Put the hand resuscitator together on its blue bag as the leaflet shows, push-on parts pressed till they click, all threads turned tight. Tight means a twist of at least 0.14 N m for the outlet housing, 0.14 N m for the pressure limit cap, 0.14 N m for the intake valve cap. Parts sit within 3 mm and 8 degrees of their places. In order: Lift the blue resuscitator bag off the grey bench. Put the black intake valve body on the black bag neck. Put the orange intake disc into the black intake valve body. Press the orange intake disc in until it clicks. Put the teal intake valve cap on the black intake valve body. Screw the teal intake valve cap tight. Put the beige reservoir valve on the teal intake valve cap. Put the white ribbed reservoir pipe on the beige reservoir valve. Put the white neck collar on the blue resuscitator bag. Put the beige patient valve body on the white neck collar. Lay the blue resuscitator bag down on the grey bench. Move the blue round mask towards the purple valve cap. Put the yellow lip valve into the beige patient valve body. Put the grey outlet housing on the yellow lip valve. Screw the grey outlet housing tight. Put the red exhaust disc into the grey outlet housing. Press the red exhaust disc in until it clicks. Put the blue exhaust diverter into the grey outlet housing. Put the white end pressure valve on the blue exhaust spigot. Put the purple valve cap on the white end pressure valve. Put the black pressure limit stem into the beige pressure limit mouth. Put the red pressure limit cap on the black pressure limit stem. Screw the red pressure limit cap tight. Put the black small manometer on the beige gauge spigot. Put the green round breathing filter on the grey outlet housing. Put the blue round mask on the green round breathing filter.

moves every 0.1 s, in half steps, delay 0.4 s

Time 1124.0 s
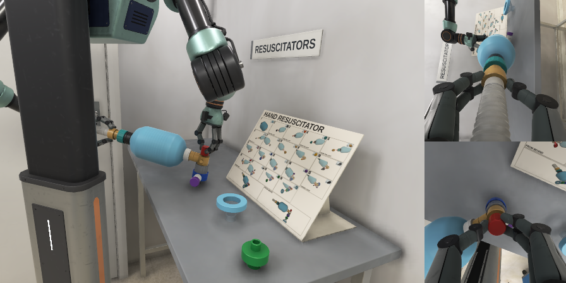C515 R496565475484599501572513432016t500484644i512516645m488518645e502501396 L404561496598515492484598491032t500524644i512475646m488476645e325503443

R500498500496522499500
R500498500496518501500
R500498500498508501500
hold
hold
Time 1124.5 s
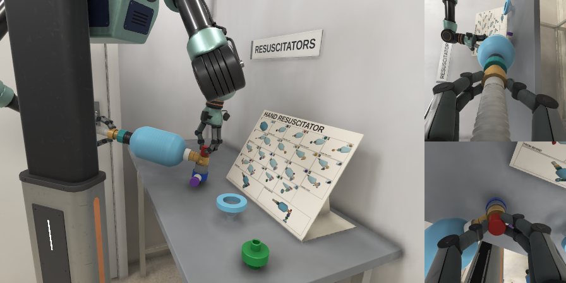C515 R496565475484599501569512429016t500484644i512516645m488518645e502501395 L404561496598515492484598491032t500524644i512475646m488476645e325503443

R500498500500498500500t500528485i500479490m500476489
R500498500502496499500t500510496i500492497m500491497
R500498500502496499500t500499500i500501500m500501500
Rt500498500i500502500m500502500
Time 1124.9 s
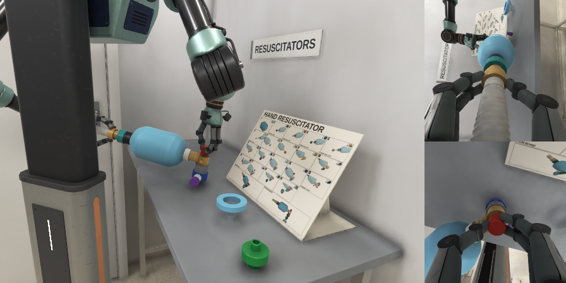C515 R496565475484599501564511424016t500484644i512516645m488518645e502501396 L404561496598515492484598491032t500524644i512475646m488476645e325503443

R500496500t500498500i500503500m500503500
R500494500t500497500i500503500m500504500
R500490500t500491500i500509500m500508500
R502484499t500492501i500508501
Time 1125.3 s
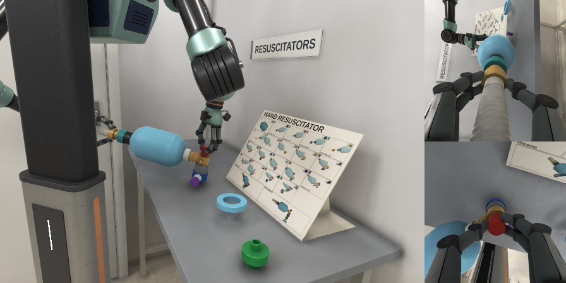C515 R496565475484599502566512426019t500482644i512517645m488519646e502501396 L404561496598515492484598491032t500524644i512475646m488476645e325503443

R504470499t500494501m500505501
R506460498i500503501
R504472499
R502488499t500499500
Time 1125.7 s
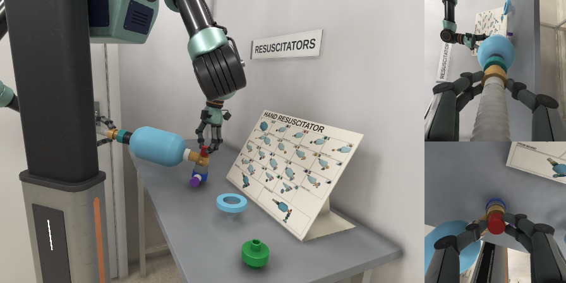C515 R496564475484599502566512426029t500477644i512522646m488524646e503500396 L404561496598515492484598491032t500524644i512475646m488476645e325503443

Ri500501500
R498498501
R498496501
R501482502
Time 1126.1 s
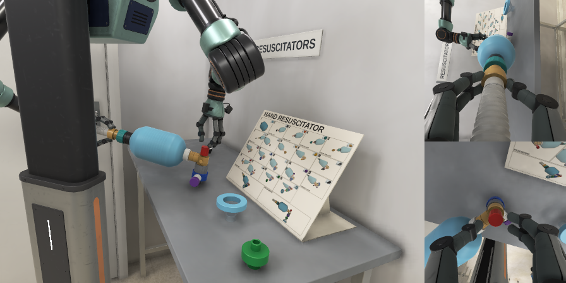C515 R497558475484599501566511426040t500471645i512528647m488529647e512495395 L404561496598515492484598491032t500524644i512475646m488476645e325503443

R503468501
R500464500
R497468499
R497480499
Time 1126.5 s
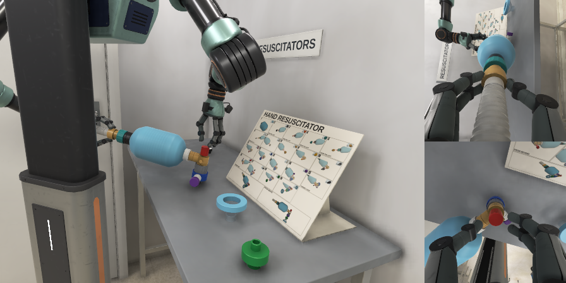C515 R497558475484599501566512426041t500471645i512528647m488529647e512495395 L404561496598515492484598491032t500524644i512475646m488476645e325503443

hold
hold
hold
hold
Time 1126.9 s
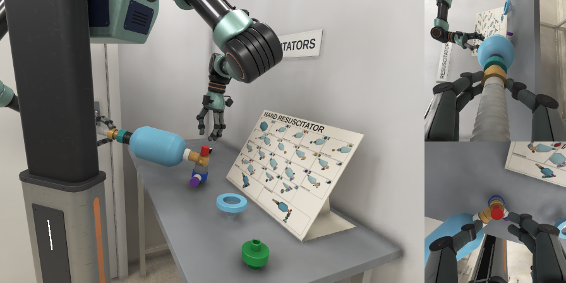C515 R497552475484599502566512426041t500471645i512528647m488529647e521489397 L404561496598515492484598491032t500524644i512475646m488476645e325503443

hold
hold
R500500500
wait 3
L498498501 B500499501
L494498500500502500500 B501497504
L491498499500504500500 B503493509
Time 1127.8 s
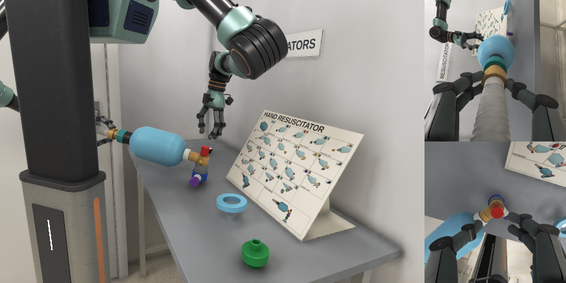C515 R497551475484599501566512426041t500471645i512528647m488529647e522487397 L404561496598515492484598491032t500524644i512475646m488476645e325503443

L489498500500506500500 B505490513
L490500501500506500500 B506488516
L491500503500506500500 B506489516
R501500502 L490500501 B505490514
L491498499499504498500 B503493510
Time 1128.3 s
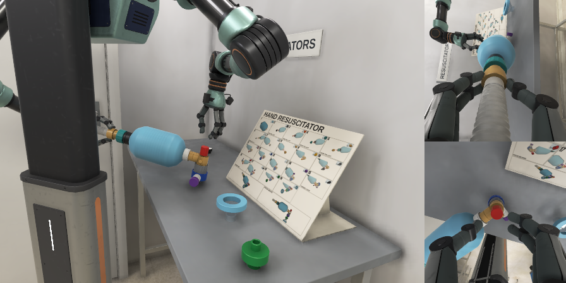C515 R498551476484599501567512426041t500471645i512528647m488529647e524487398 L403561496598515491484598491032t500524644i512475646m488476645e325502442

L493498498 B501496505
hold
hold
hold
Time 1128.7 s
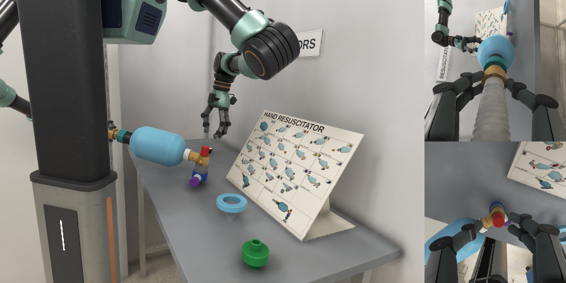C515 R502551481484599501570512429041t500471645i512528647m488529647e531488404 L404561497598516492484598491032t500524644i512475646m488476645e328502442

hold
hold
R505492502t500495500i500505500m500505500
R509482507502502499500
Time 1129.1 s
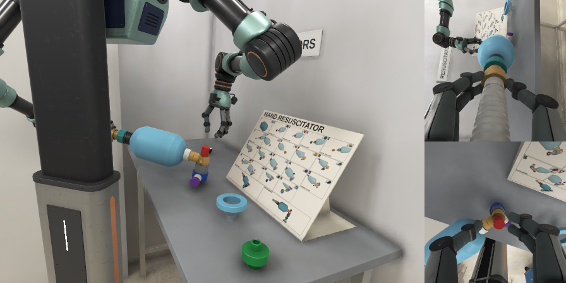C515 R502551481484599500570512430041t500471645i512528647m488529647e532488405 L404561496599515492484598491032t500524644i512475646m488476645e329503441

R512480517504504501500
R516484528507508502500 L500498500498500501500
R523496543511512502500 L501498504491498503500
R528506556513514502500 L501500508480494505500
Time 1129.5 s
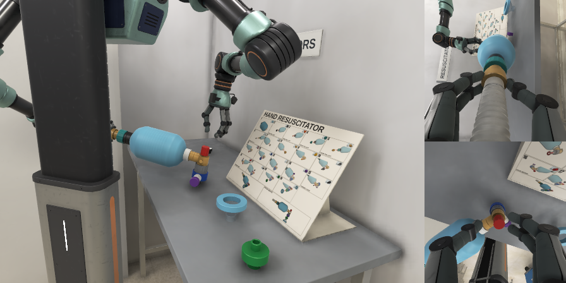C515 R502550482484599500570512430043t500470645i512529647m488529647e533487405 L404561496599515492484598491032t500524644i512475646m488476645e329503441

R531514565516516503500 L501500510471492508500
R533520571518518504500 L502498512465490510500
R534522573518518504500 L503498514461488510500
R531524576518518504500 L503498516461488510500i500533486m500530487
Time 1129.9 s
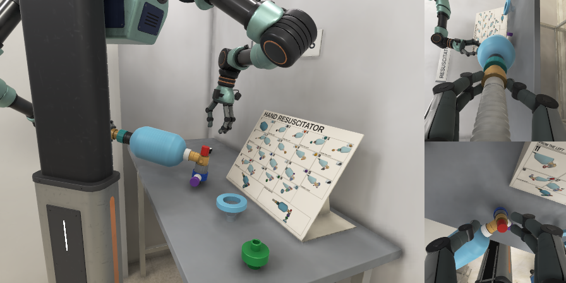C515 R506548487484598506567516427050t500466645i512533647m488533647e541480409 L404561496598516492483598488032t500524644i512475646m488476645e329502441

R527524577517518507500 L503498514462488511500
R521524577517518507500 L501498515462488511500
R517524579518518509500 L500498513463488511500
R511522579518516509500 L500498513463490511500
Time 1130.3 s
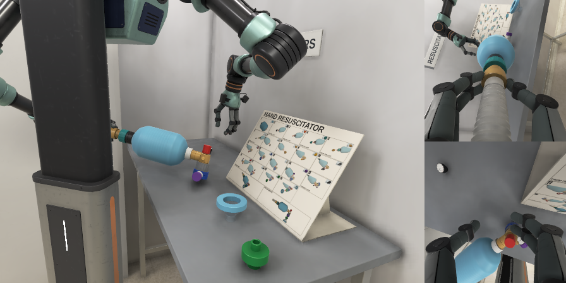C515 R513551502482597519557526422050t500466645i512533647m488533647e536489412 L404561499598520494479591465032t500524644i512475646m488476645e328502441

R505520579516514509500 L502498512465490510500
R498522579514512510500 L502498512465488510500
R496524578512512509500 L501498510465488510500
R496526573508512506500 L499498509465490510500
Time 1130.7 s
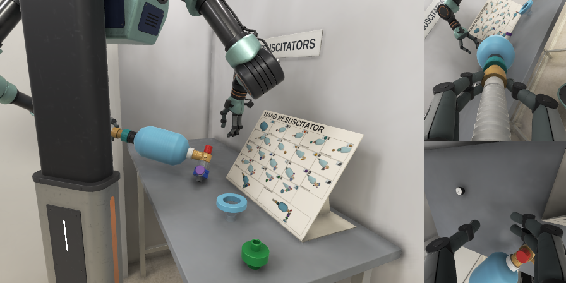C515 R518557518480592533545538419050t500466645i512533647m488533647e527501420 L405561502596526496477576440032t500524644i512475646m488476645e328502441

R501534570503512501500 L499498509465488508500
R507542563495512498500 L501498508465488510500
R508552559485514495500 L501496508465488510500
R505556556480514492500 L501498508465488510500
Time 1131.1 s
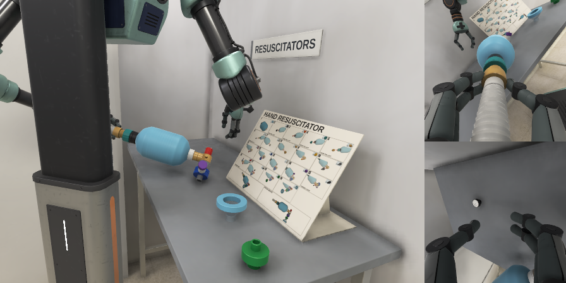C515 R518562535477587543535549420050t500466645i512533647m488533647e517511431 L405561505594532496477557421032t500524644i512475646m488476645e327502442

R491554554473510490500 L500498506465488510500
R477550555471506489500 L500496506465486510500
R458538555468500488500 L500496506465486510500
R442528552466496487500 L499498504465486510500
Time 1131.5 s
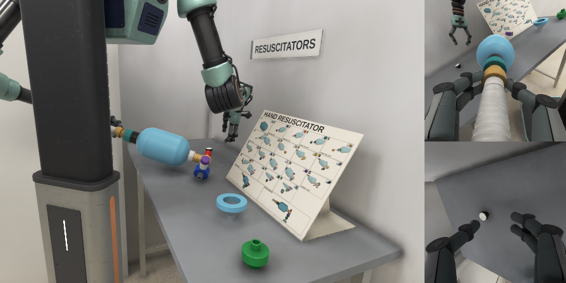C515 R519570549481589542527546416050t500466645i512533647m488533647e507516448 L406561507592538495481533408032t500524644i512475646m488476645e327502443

R431508550468492486500 L501496504465486510500
R429496544469488485500 L501496502467488509500
R437486533476486487500 L500498500473490507500
R456484520486488490500 L499498498480492505500
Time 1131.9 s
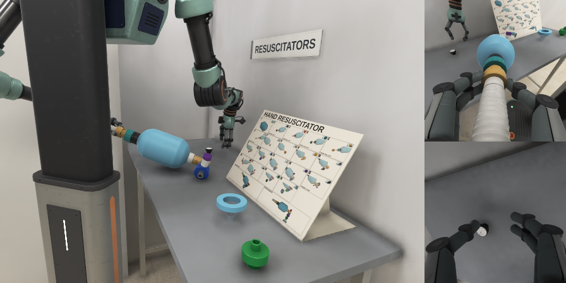C515 R515581560489596525526527407050t500466645i512533647m488533647e497514470 L406561508590543494489508401032t500524644i512475646m488476645e327503444

R479490505494494494500 L499498498491494503500
R494494500
R501498497
hold
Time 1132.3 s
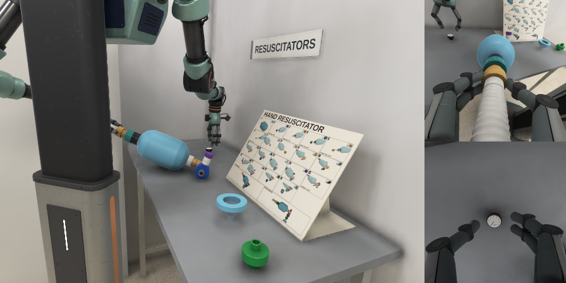C515 R501582569497600503535504406050t500466645i512533647m488533647e487505491 L406561509588547491498484401032t500524644i512475646m488476645e328504446

hold
hold
R503498497 L501498497
L503496497
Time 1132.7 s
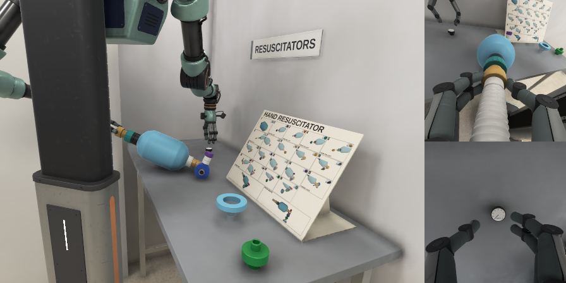C515 R498581570500600500538500407050t500466645i512533647m488533647e484504494 L406561509587548491501480402032t500524644i512475646m488476645e327504446

hold
L501498497500500500500
hold
hold
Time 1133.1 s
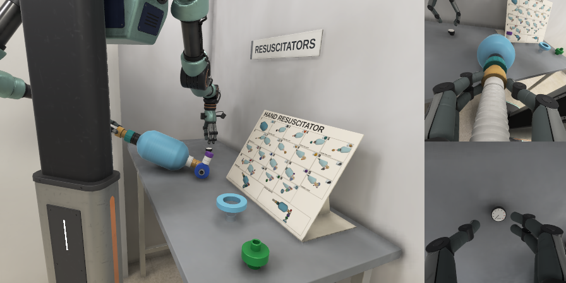C515 R499581570500600500537500407050t500466645i512533647m488533647e485504494 L406561510587548491501480402032t500524644i512475646m488476645e328504446

hold
R501510491
R502522489499500503500
R502530489
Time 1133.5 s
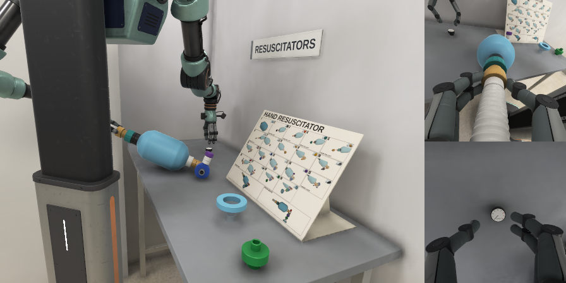C515 R499581570500600500537500407050t500466645i512533647m488533647e485504493 L406561509587548491501479402032t500524644i512475646m488476645e328504446

R502526495500500500500
R499528496
R499528498
R499524498 L501498497
R501518497
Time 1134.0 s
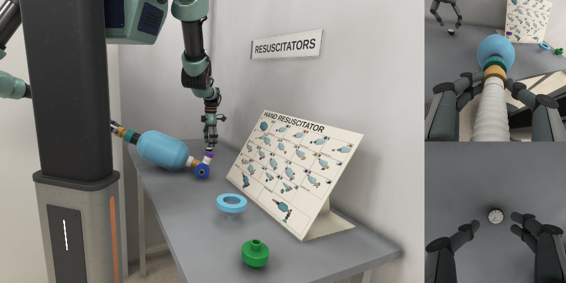C515 R499585569499600500537500407050t500466645i512533647m488533647e486503494 L406561509587548491501479402032t500524644i512475646m488476645e328504446

hold
R501502497
hold
hold
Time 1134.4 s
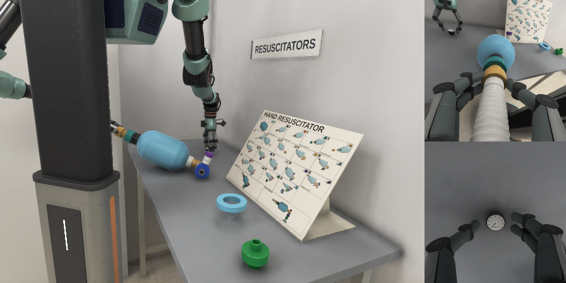C515 R499591569500600500537500407050t500466645i512533647m488533647e487501496 L406561510587548491501479402032t500524644i512475646m488476645e328504446

Rt500504500i500496500m500496500
Rt500511500i500488500m500488500
Rt500512500i500488500m500488500
Rt500503499i500497499m500497499
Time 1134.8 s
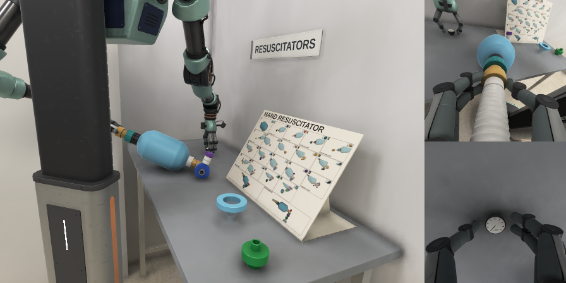C515 R499592568499600500537500407050t500466645i512533647m488533647e487500497 L406561509587548491501479402032t500524644i512475646m488476645e328504446

Rt500517495i500486496m500486496
Rt500503499i500497499m500497499
Rt500517494i500485496m500486496
Rt500531484i500474490m500475490
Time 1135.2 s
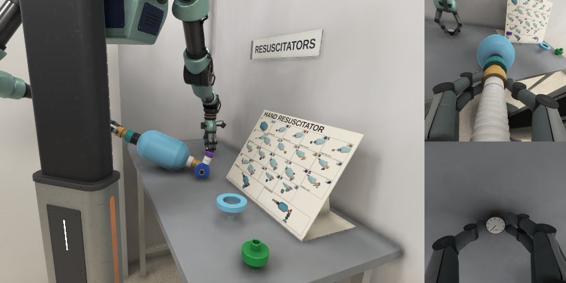C515 R499592568500600500537500407030t500476645i512523647m488523647e487500497 L406561510587548491501479402032t500524644i512475646m488476645e328504446

Rt500538477i500468485m500468485
hold
Rt500537478
hold
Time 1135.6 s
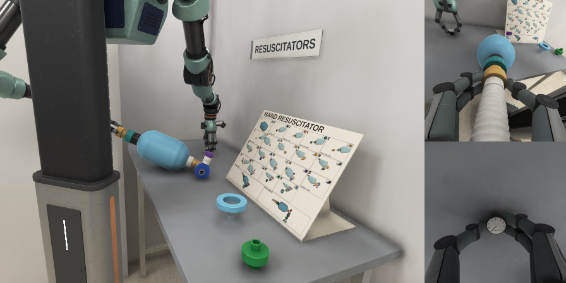C515 R499592568500600500537500407025t500479644i512521646m488521646e487500497 L406561510587548491501479402032t500524644i512475646m488476645e328504446

Rm500468485
R501494497
R502482499
R501468497
R505448490501498502500
R512440473499492504500
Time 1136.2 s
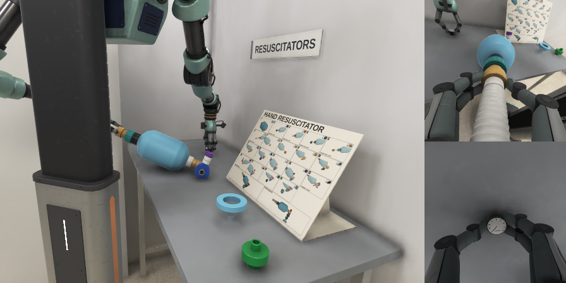C515 R499592568500600500537500407023t500480643i512520646m488520646e487500497 L406561510587548491501479402032t500524644i512475646m488476645e328504446

R524458443501484508500
R533486412501474515500
R537506389502464516500
R537508377504454518500
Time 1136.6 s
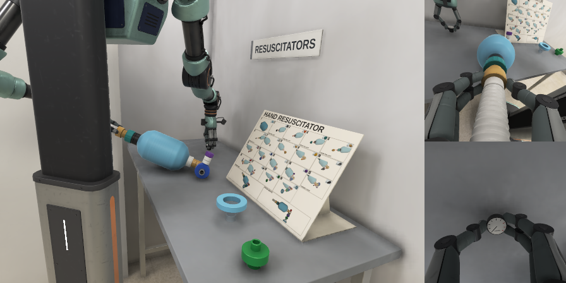C515 R499586568499600500538500407023t500480643i512520646m488520646e486504493 L406561510587548491501479402032t500524644i512475646m488476645e328504446

R527504367506446517500
R514492366506442517500
R500480367506436517500
R489470372509434518500
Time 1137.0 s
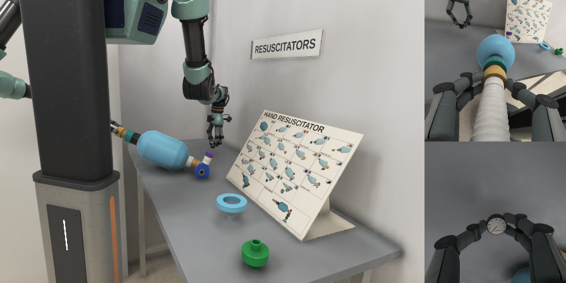C515 R505582553491600500553505415023t500480643i512520646m488520646e490513477 L406561509587548491501479402032t500524644i512475646m488476645e328504446

R478462376509434518500
R471458381507434519500
R469462407506446517500
R476472437505462513500
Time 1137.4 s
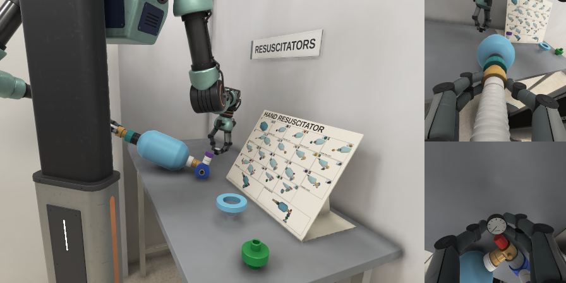C515 R508581526480598498581516444023t500480643i512520646m488520646e498518451 L406561509587548491501479402032t500524644i512475646m488476645e328504446

R486484467501480508500
R496494489499492503500
hold
hold
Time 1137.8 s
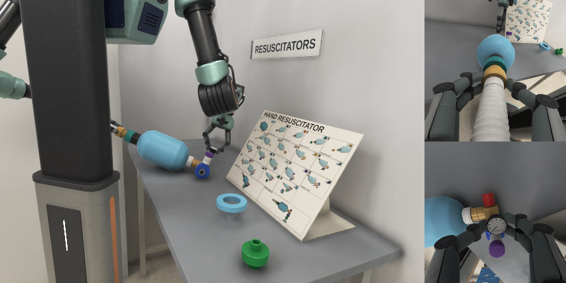C515 R503573503470595493594529484023t500480643i512520646m488520646e505515429 L406561509587548491501480402032t500524644i512475646m488476645e328504446

hold
hold
R499518515496506499500
R497536533491508499500
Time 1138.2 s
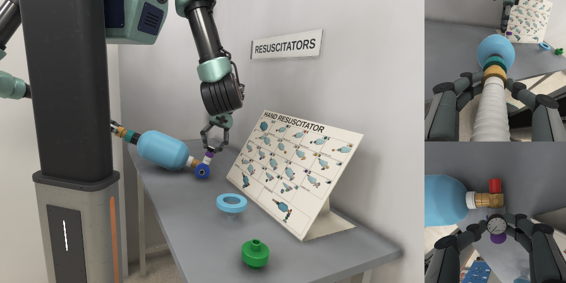C515 R501571498468594490595532494023t500480643i512520646m488520646e506514426 L406561509587548491501479402032t500524644i512475646m488476645e328504446

R491536535491508499500
R490528525493504498500
R495514510
R498504501
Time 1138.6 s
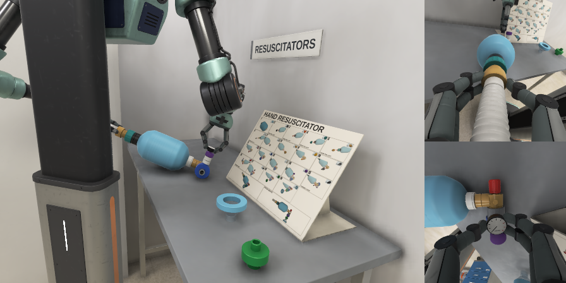C515 R501572499468594489595532492023t500480643i512520646m488520646e505515428 L406561509587548491501480402032t500524644i512475646m488476645e328504446

hold
hold
hold
hold
